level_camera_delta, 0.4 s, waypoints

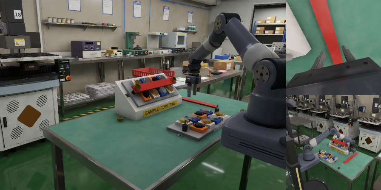R 318 356 1339, 0 100 0, 66 0 75, 58. Base. Camera 404, 1 27 96, 100 -3 0

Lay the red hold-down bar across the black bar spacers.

R500534500500500500500 B500500500
